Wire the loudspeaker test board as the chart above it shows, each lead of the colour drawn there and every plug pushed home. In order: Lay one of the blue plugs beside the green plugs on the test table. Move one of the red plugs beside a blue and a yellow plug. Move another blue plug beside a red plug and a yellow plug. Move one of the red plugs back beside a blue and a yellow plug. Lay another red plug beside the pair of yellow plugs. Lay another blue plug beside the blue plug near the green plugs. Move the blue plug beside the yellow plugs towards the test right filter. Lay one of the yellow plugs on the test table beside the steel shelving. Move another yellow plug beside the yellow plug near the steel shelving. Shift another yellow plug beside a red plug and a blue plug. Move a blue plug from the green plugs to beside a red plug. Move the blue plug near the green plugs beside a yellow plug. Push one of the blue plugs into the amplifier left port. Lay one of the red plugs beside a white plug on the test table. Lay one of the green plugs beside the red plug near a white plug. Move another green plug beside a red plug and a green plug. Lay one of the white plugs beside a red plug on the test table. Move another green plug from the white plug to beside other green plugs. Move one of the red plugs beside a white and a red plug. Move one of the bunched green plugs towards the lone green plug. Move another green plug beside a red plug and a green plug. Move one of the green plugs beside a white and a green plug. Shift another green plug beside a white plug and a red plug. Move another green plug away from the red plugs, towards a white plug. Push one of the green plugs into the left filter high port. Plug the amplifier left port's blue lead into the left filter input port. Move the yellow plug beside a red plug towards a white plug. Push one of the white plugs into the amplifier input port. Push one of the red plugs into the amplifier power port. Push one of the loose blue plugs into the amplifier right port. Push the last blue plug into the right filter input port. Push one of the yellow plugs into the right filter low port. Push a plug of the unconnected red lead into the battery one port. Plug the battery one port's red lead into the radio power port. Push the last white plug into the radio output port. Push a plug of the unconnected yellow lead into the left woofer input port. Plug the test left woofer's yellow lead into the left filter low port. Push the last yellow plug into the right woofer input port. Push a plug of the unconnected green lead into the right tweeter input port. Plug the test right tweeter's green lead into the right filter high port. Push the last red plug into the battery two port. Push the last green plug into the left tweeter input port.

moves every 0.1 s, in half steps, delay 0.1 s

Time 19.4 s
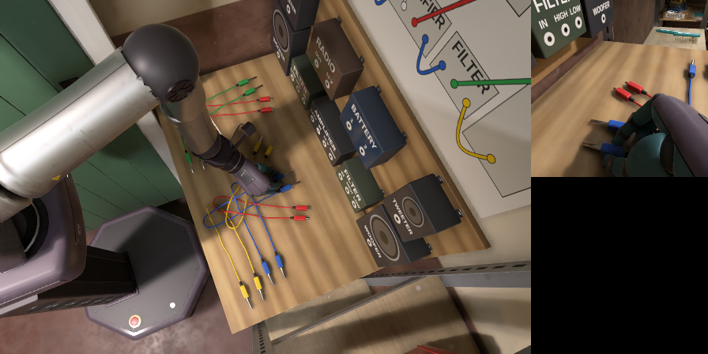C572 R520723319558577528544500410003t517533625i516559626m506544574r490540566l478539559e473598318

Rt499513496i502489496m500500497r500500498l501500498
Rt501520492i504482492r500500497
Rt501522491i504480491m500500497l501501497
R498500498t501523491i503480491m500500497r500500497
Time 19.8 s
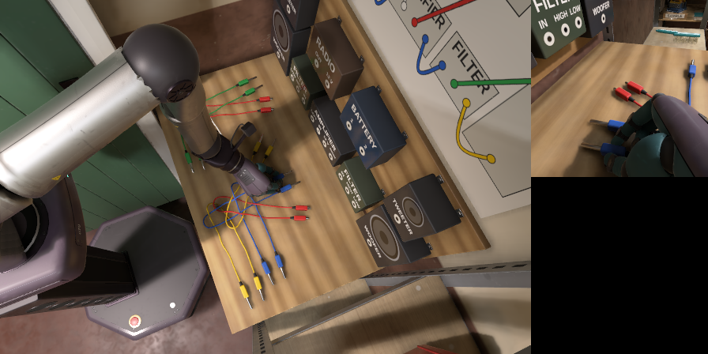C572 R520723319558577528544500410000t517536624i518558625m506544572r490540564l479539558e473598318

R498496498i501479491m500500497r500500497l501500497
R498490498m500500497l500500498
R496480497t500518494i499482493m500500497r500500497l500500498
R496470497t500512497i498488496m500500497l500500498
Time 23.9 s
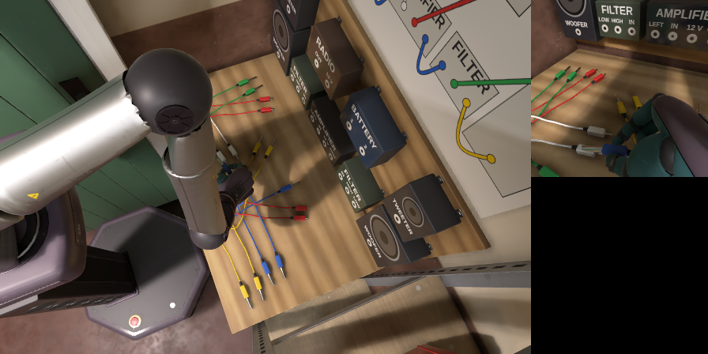C572 R486710320464577553583500556001t514536624i516559626m507545562r490543556l478542551e479590302

R478506496500446500500
R477508493500446502500
R477508493500448502500
R479510492500448502500
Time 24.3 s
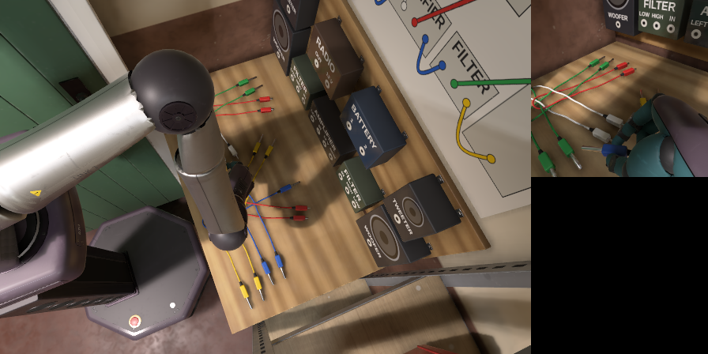C572 R483712319450577540563500578001t514536624i516559626m507545562r490543556l478542551e479592304

R479510494500446500500
R477512491500446500500
R477512491500446500500
R478514489500446500500
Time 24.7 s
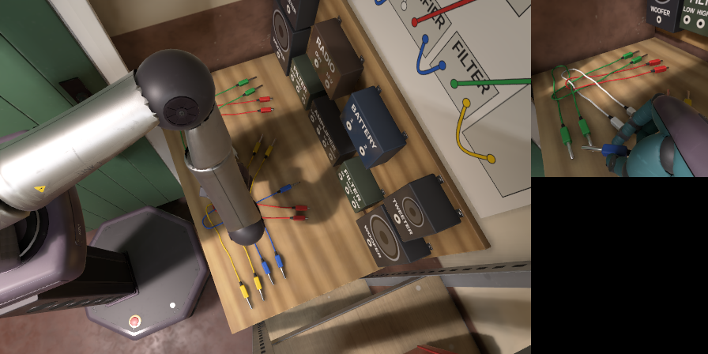C572 R479713318441577524538500592001t514536624i516559626m507545562r490543556l478542551e479596307

R479516492500446500500
R481518492500448500500
R480522496500450500500
R482524498500454500500
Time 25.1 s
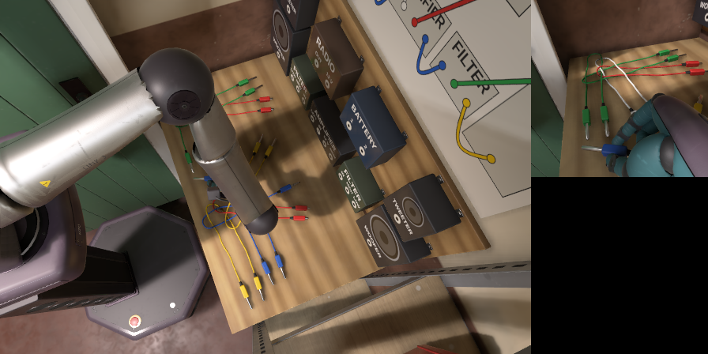C572 R476716316436577506510500599001t514536624i516559626m507545562r490543556l478542551e478601311

R480528498500464500500
R478528498500474500500
R478526496
R482520498t501509498i501492498
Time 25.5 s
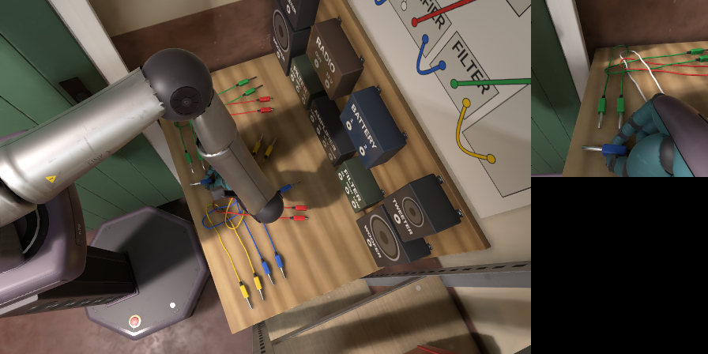C572 R473720315436577494491500600001t514536624i516559626m507545562r490543556l478542551e476606315

Rt500503499i500497499
Rt500499500i500501500
Rt500497500i500503500
Rt500495500i500504500
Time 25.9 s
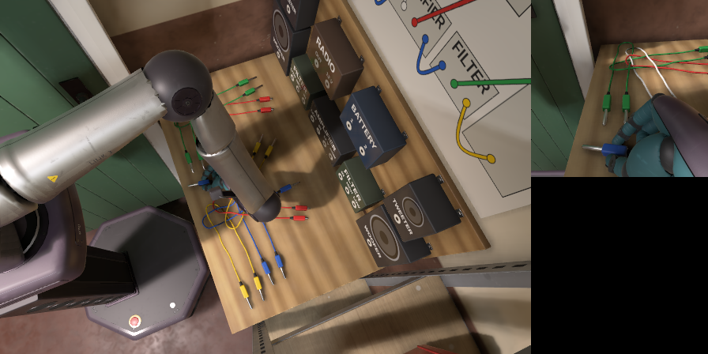C572 R471722315436577493489500599003t515535624i515561626m507545562r490543556l478542551e476608316

Rt500491500i500507499m500499505r500498504l501498503
R498500498t500490500i500505500m500499504l501497505
Rt499491500i499502500m500499508r500498507l500499503
Rm500500504r500500504l500499505
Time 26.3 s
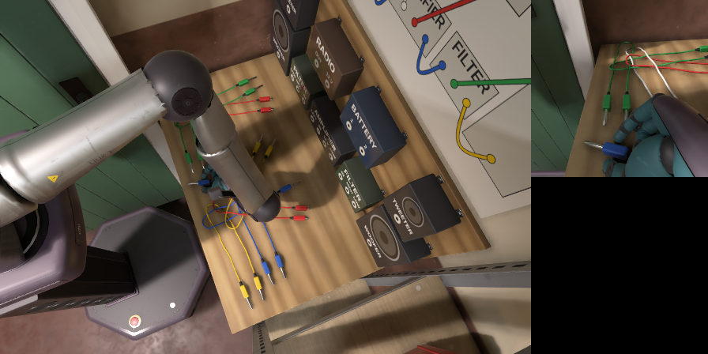C572 R471722315436577493489500599013t515527624i516567625m507544566r490541559l478540554e476608316

R498492498r500500504
R500480498m500500502l501499504
R504458499i500498499m500500505r500499503
R510440500t501506499i501494498m500500503r500499501
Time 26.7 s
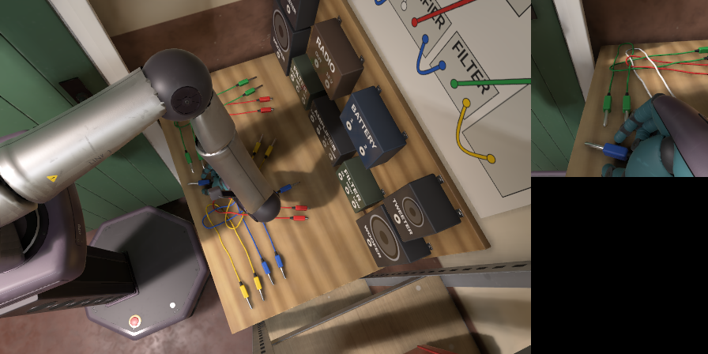C572 R471721315436577493490500599017t514523624i515566626m507543571r490541564l478539559e476607316

R513434499t500504500i500501500m500500503r500499502
R513442499t501504500i501497500m500500501r500500501
R509460498t501507498i501493498m500500498r500501498l500500498
Rt501512497i502487496m500500497r500500497l501500497
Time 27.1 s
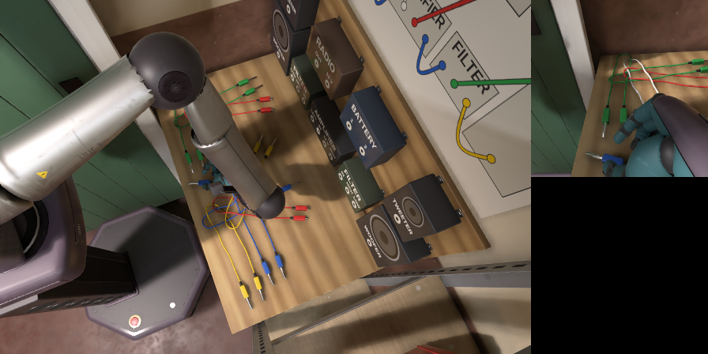C572 R473712315437577493490500599011t515527624i516564625m507543574r490540566l479539559e475600316

Rt500499501i499505501m499500501r500500501l500500501
Rr500500502l500500502
Rr500500502l500500502
hold
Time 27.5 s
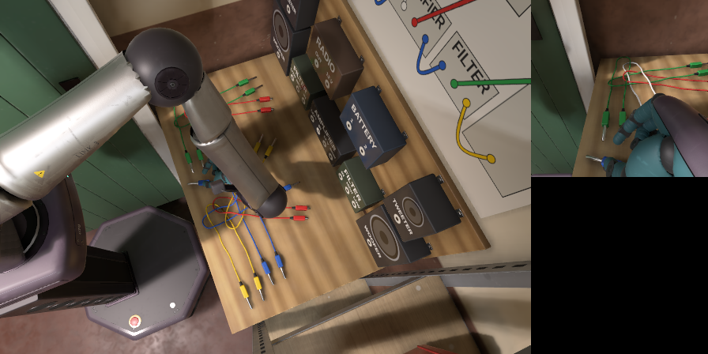C572 R474710315436577493490500599010t515529624i515564625m506543574r490540566l478539559e474598316

Ri500501500
R498498498500504500500
R499496496500510498500
R500494492501520496500
R500494488501528494500
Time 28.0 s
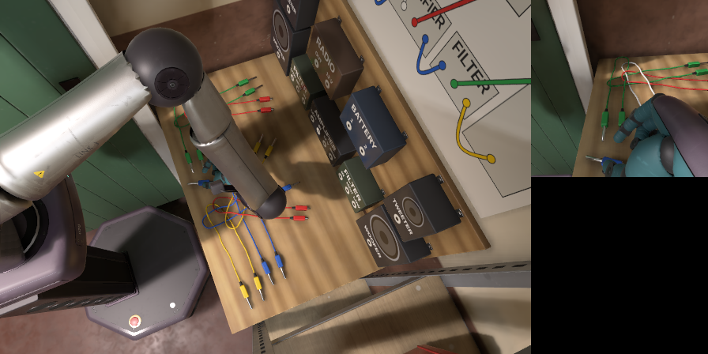C572 R474710315436577495492500600012t515528625i516566625m506543575r490540566l478539559e474598316

R500492482500538492500
R498492479500544490500
R498490479498548489500
R498490479498550489500e503470476
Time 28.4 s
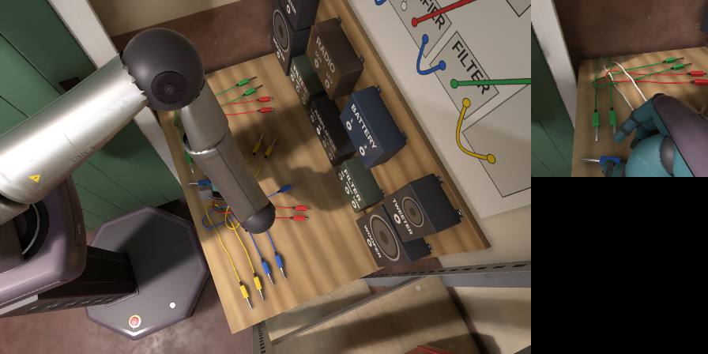C572 R474709314440580507512500599012t515528625i516566625m506543575r490540566l478539559e475594313

R498490479496550489500
R498490479496550489500
R498490479496550489500
R498490481496550489500
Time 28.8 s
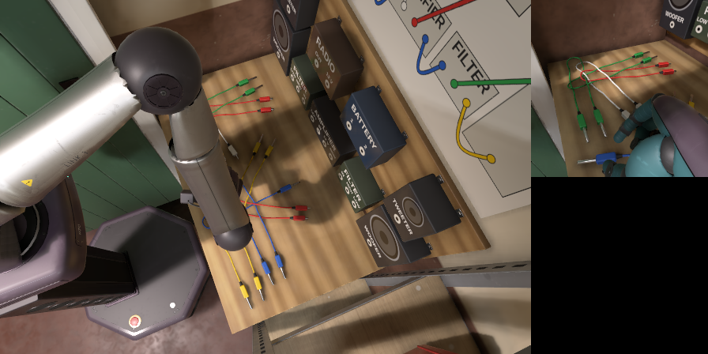C572 R474708311448583521538501592012t515528625i516566625m506543575r490540566l478539559e476589309

R496492481494550491500
R496490481494550491500
R496492481492550490500
R498490481492550490500
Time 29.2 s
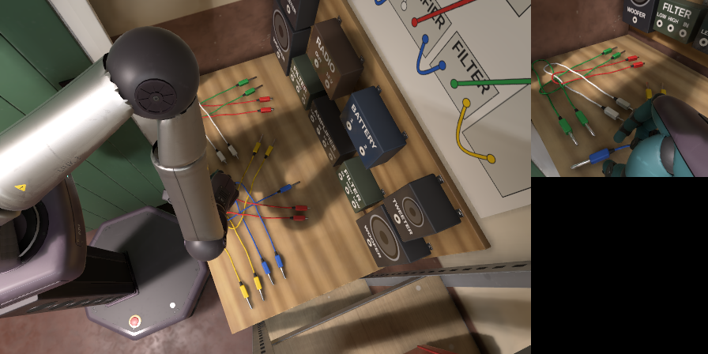C572 R474707309458586530559500581012t515528625i516566625m506543575r490540566l478539559e476585305

R498490481491552492500
R495490483491552492500e489482502
R495490483491552494500e488484508
R495492483489550494500
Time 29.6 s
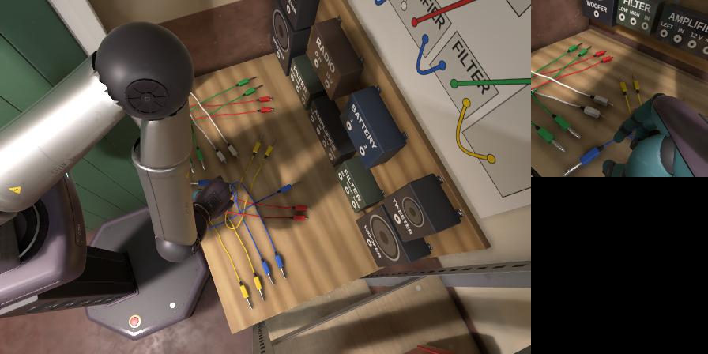C572 R475705307473589536581500559012t515528625i516566625m506543575r490540566l478539559e475581303

R497490483489550494500
R497490483489550496500
R497490485489550496500
R495492485489552496500
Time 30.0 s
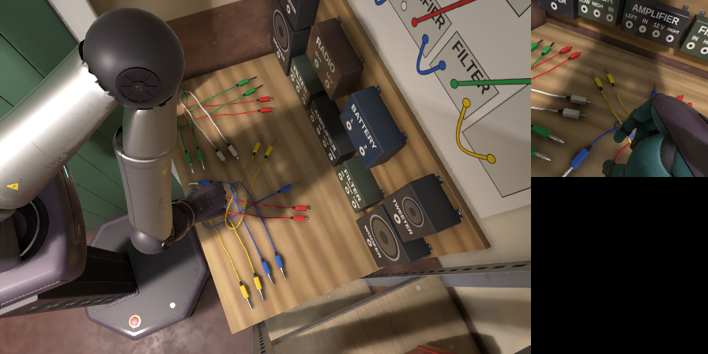C572 R475704304486592537594501535012t515528625i516566625m506543575r490540566l478539559e472579305

R497492485488552498500
R497490485488552498500
R499490485490550500500e463480539
R497490485490550500500e459480542
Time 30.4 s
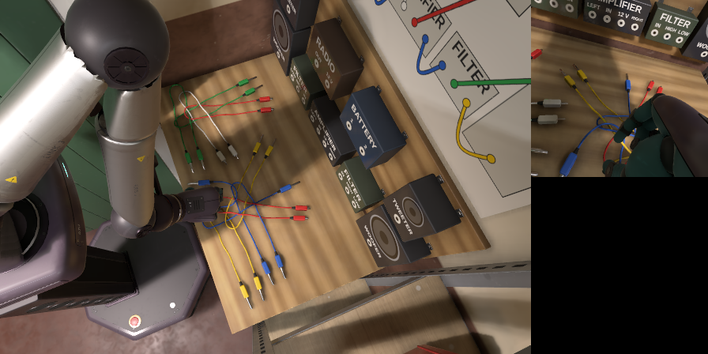C572 R475703302497594533600500507012t515528625i516566625m506543575r490540566l478539559e469576309

R499492485490550500500
R497492485487550501500
R497492485487550501500
R499490487489550502500
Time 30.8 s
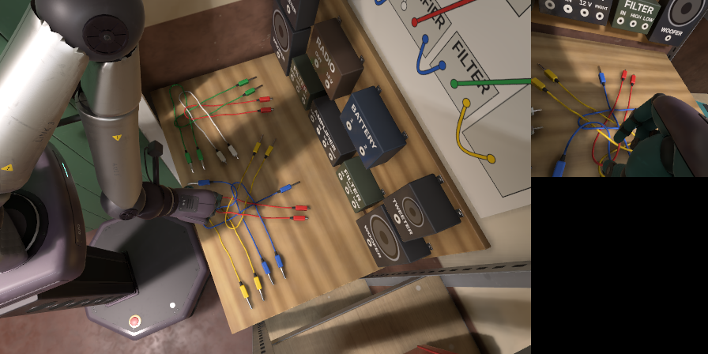C572 R476702300505596527598501481012t515528625i516566625m506543575r490540566l478539559e462573316

R499490487489552504500
R500490488489550504500
R500492488491548504500
R500492488491542504500
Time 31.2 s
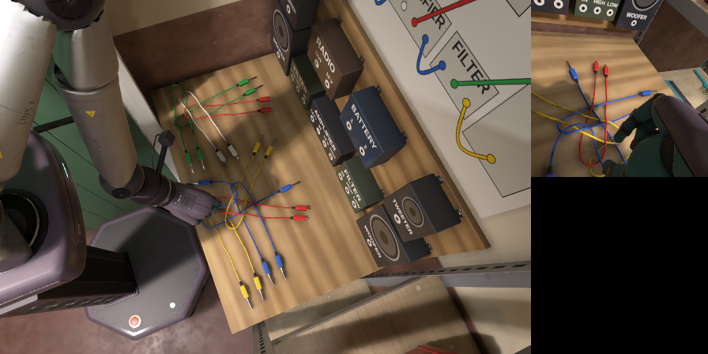C572 R476701298510598519589500455012t515528625i516566625m506543575r490540566l478539559e454568321

R500494492493532505500
R499496494495524503500
hold
R499498496
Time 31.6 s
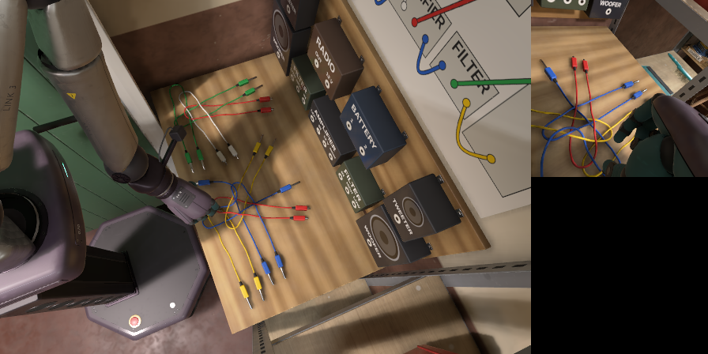C572 R476700296511598514580500440012t515528625i516566625m506543575r490540566l478539559e446565325

hold
hold
hold
R506500499500504498500
R514502501501508494500
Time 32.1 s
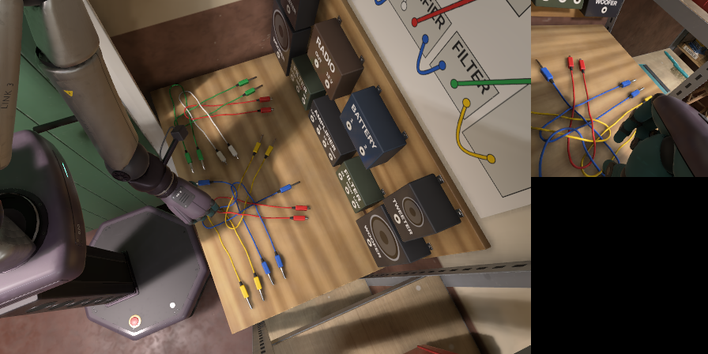C572 R476700296511598514579500438012t515528625i516566625m506543575r490540566l478539559e445565326

R528504502504514489500
R540506502505520485500
R556508505508528479500
R566510507509534475500
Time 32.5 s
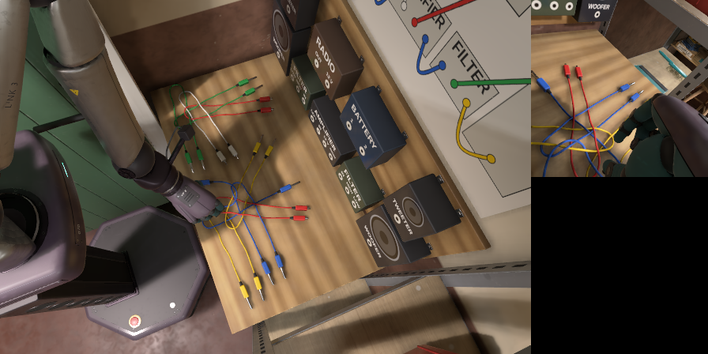C572 R481700297517597514574497433012t515528625i516566625m506543575r490540566l478539559e445566327

R570512508510538473500
R572512509510540473500e500542531
R570512508510542473500
R569512510511542476500
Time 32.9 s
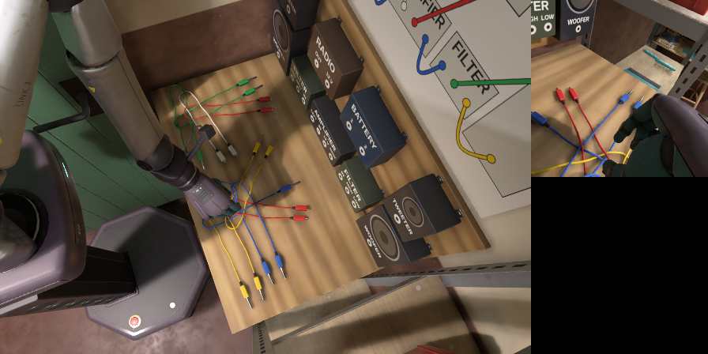C572 R493702299533593514558491419012t515528625i516566625m506543575r490540566l478539559e446572331

R569512510511542476500
R569512510511542476500
R567512510513542478500
R565510509513544478500
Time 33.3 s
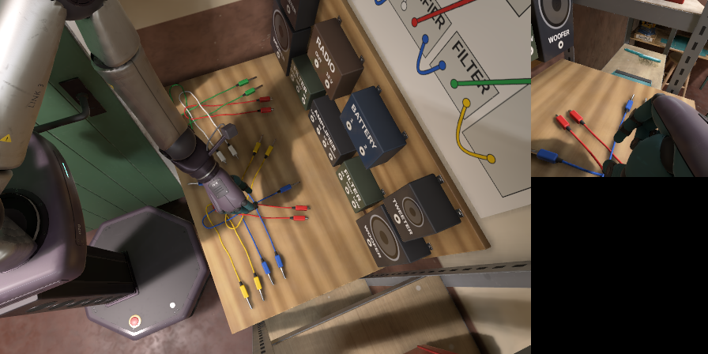C572 R504704300548587510537490408012t515528625i516566625m506543575r490540566l478539559e448578333

R562510509514544480500
R562510509514544480500
R556510507514540482500
R550510506513534486500
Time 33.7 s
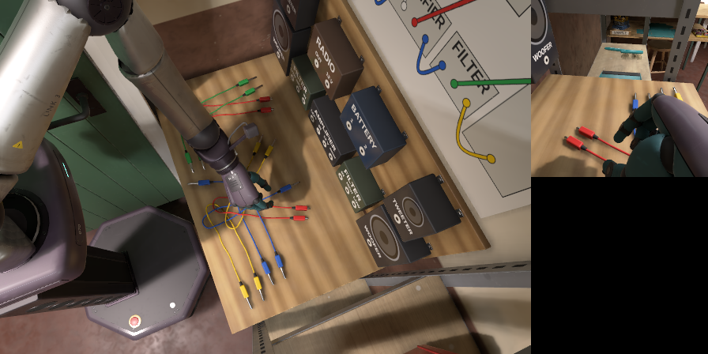C572 R515705302559581503513494401012t515528625i516566625m506543575r490540566l478539559e454582332

R538506506510526490500
R526504501507520493500
R514502501505512495500
hold
